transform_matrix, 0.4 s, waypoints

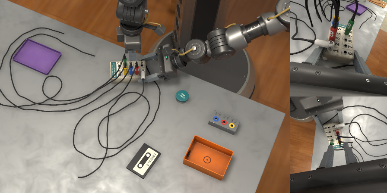R 376 -400 161, 0 0 -100, 99 -12 0, 26. L 359 -367 25, -11 -88 -47, -99 13 0, 70. Camera 1243 -544 1395, -49 11 -86, 18 98 2
right matrix: 0.117 0.993 -0.001 0.376 0.993 -0.117 0.000 -0.400 0.000 -0.001 -1.000 0.161; gripper: 0.026
left matrix: -0.055 -0.992 -0.114 0.359 -0.463 0.126 -0.877 -0.367 0.885 0.004 -0.466 0.025; gripper: 0.070

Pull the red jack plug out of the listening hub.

right matrix: 0.117 0.993 -0.002 0.380 0.993 -0.117 0.001 -0.367 0.001 -0.002 -1.000 0.132
left matrix: -0.054 -0.992 -0.112 0.359 -0.466 0.125 -0.876 -0.367 0.883 0.005 -0.469 0.020; gripper: 0.050
